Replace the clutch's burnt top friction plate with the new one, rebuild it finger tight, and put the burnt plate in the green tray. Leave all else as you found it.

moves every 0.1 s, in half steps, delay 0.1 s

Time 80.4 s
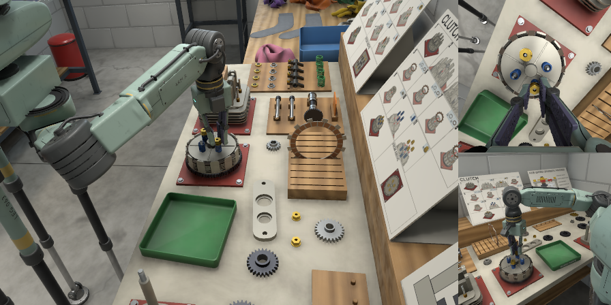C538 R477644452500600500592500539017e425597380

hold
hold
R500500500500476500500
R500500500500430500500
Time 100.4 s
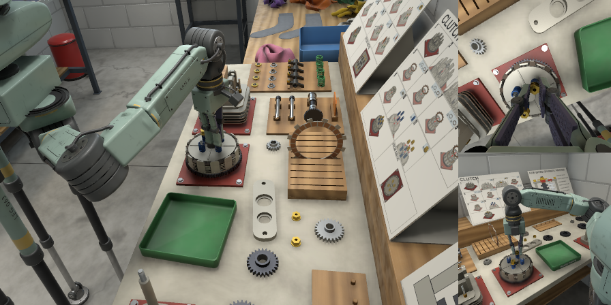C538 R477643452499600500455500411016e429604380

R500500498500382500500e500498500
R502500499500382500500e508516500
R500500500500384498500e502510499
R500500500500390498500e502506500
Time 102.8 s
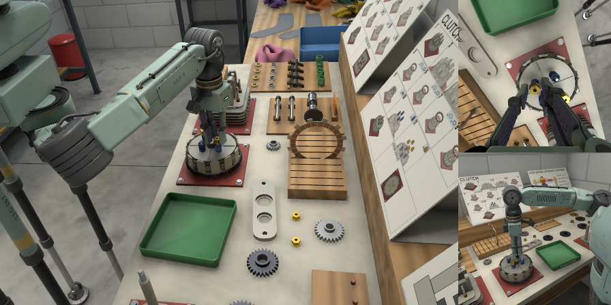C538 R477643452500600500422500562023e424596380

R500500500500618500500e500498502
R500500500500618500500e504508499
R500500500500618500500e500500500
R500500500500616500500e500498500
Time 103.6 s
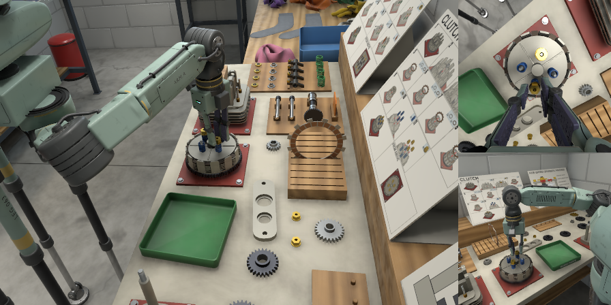C538 R477643452500600500575500566023e424595380

R500500500500570500500
R500498500500528500500
hold
R500500500
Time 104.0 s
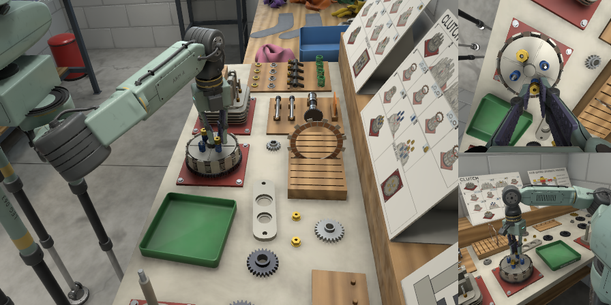C538 R477643452500600500596500529017e423594381

hold
hold
hold
R500500500500492500500
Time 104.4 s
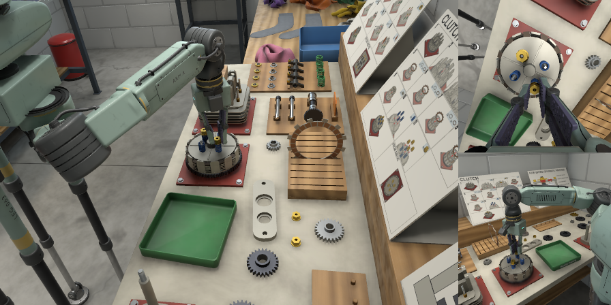C538 R477643452500600500596500530016e423594381

R500500500500454500500
R500500500500414500500
R500500500500394500500
R500500500500390500500e522548495
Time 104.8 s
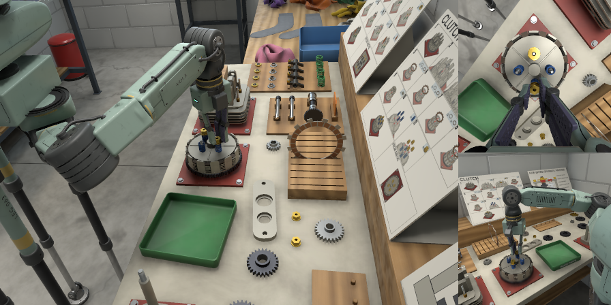C538 R477643452500600500574500567016e426599380

R500500500500392500500e506514500
R500500500500392500500e502504500
R500500500500390500500e498498500
R500500500500390502500e502506499
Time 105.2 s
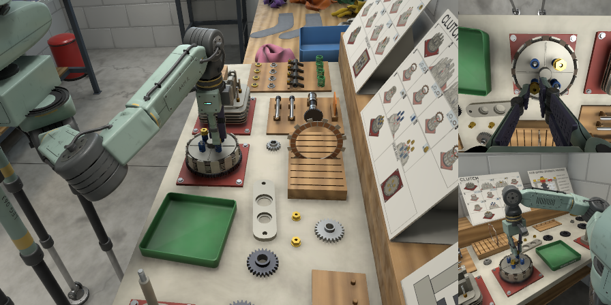C538 R477643452500600500493500600016e429604380

R500500500500390500500e498498500
R500500498500388500500e498498500
R500500498500390500500e498494501
R500500498500388500500e502504500
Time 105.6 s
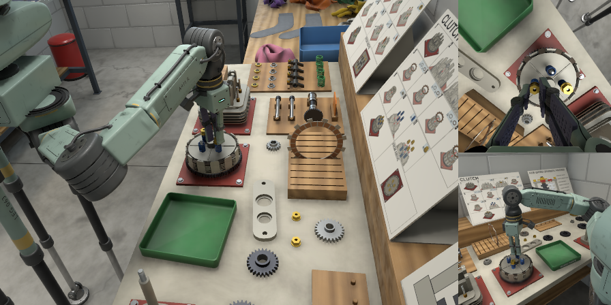C538 R477643452500600500429500570016e428604380

R500500498500392500500e500500500
R500500498500388500500e504504501
R500500498498390500500e500500500
R500500498498390500500e498492501
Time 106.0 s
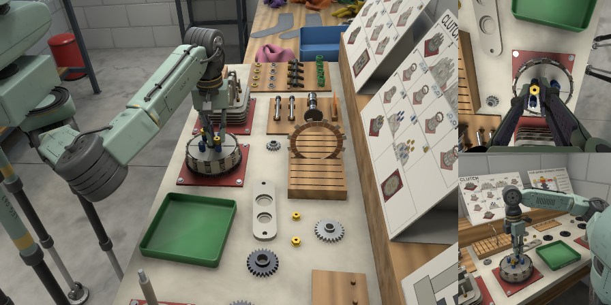C538 R477643452500600500400500496016e429604379

R500500498500392500500e498496500
R500500498500390500500e500498500
R500500498500388500500e502504500
R500500498500390500500e500502500
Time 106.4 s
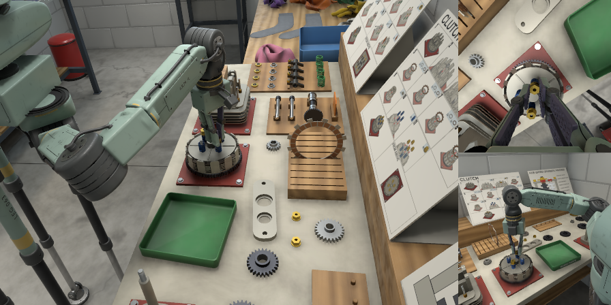C538 R477643452500600500434500425016e428604379

R500500498500390500500e500502500
R500500498500390500500e496490501
R502500499500388500500e502502500
R500498500500396498500
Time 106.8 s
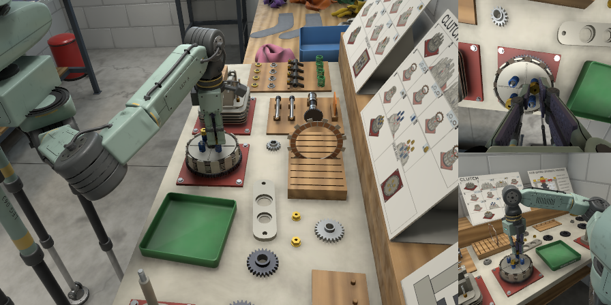C538 R477643452500600500509500400016e428604380

R500494500500436498500
R500490500500476500500e503500503
hold
hold
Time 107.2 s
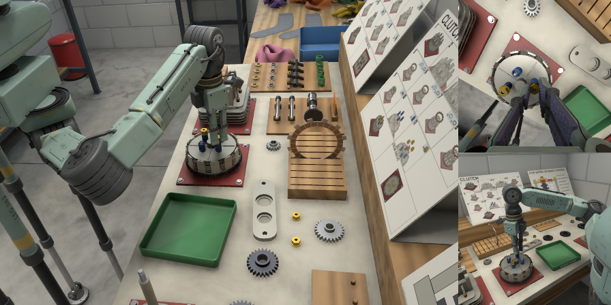C538 R477641452500600500546500411016e430607380

R500500500500500500500
hold
R500496500
R502484500
R504474501500508500500
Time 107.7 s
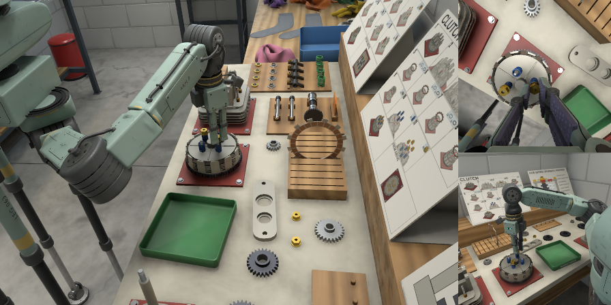C538 R477641452500600500546500411016e430606380

R519478507500542500500e502468515
R536488511500578500500e505458522
R547506512500598500500e506460524
R550518513500606500500e510466527
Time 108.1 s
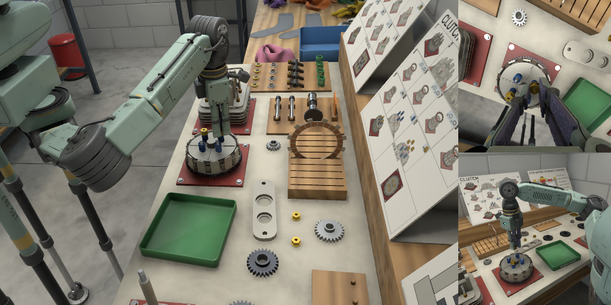C538 R483637454499600500509500400016e431598384

R550524513500608498500e512472528
R550524513499608498500e523498522
R550524513499608498500
R550524514500610498500e533514525
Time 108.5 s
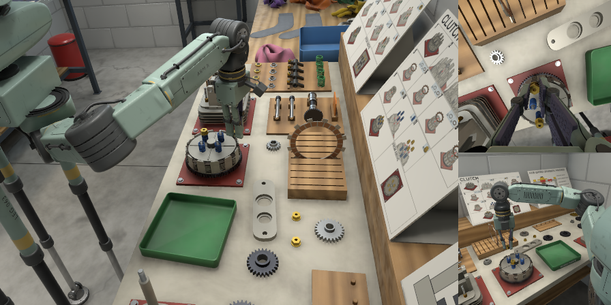C538 R492641456500600500444500417016e434596389

R550522514500610498500e531516524
R546526514500604500500e525506525
R541546510500588500500e521504522
R529562507500564498500e516514510
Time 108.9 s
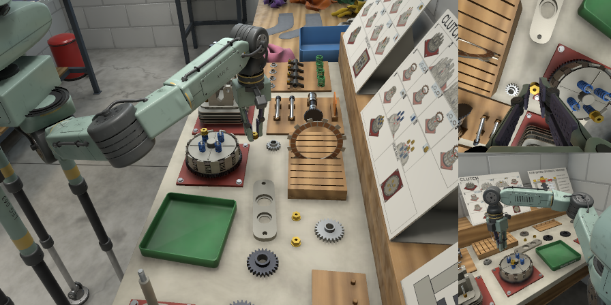C538 R503647459499600500401499484016e441598395

R516574504500536498500e511526499
R504576501500514500500e508530494
R500560500
R500540500
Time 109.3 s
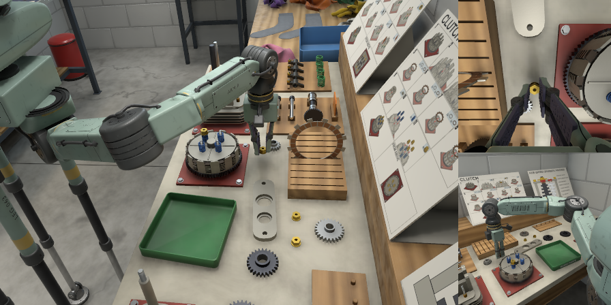C538 R507663460499600500401499515016e444604395

R500518500
R498506500500500498510
R500500500500500500509
hold
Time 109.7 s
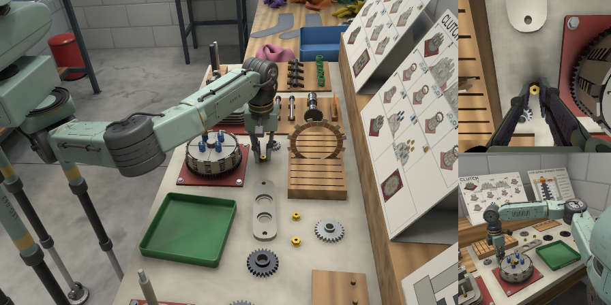C538 R507667460500600500401500514018e444605395

R500500500
hold
hold
hold
R500482500
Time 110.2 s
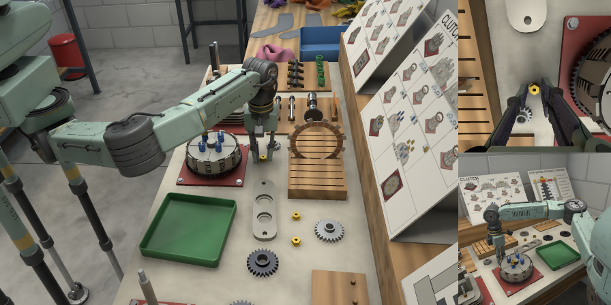C538 R507667460500600500401500514025e445605395

R500462500
R500440500e492470506
R498428500500504500500e492466508
R485424502500528500500e492480500
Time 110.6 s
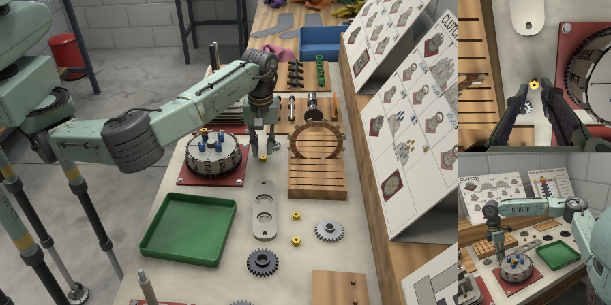C538 R507660460500600500401500514025e444602395

R470432503500556500500e485478494
R456452503500584500500e471462491
R447468507500602500500e468464488
R442476508500608502500e471476485
